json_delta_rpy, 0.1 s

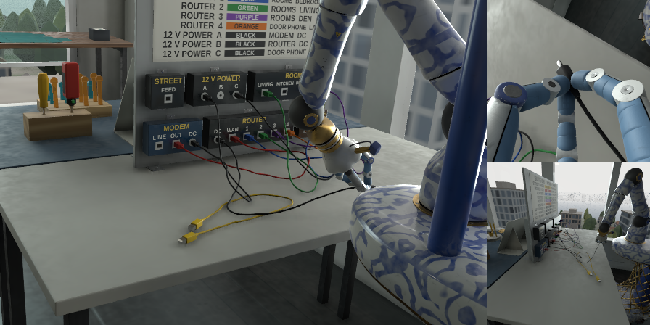R 326 1 879, -1 -71 -70, -1 70 -71, 6, tips 0 -7 145, 12 5 146, -12 4 146. Base. Camera -618 801 1315, 84 -43 -32, -43 -90 7

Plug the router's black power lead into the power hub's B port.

{"arm": {"position": {"x": 1.5, "y": 1.2, "z": 2.1}, "grip": 0.00}}
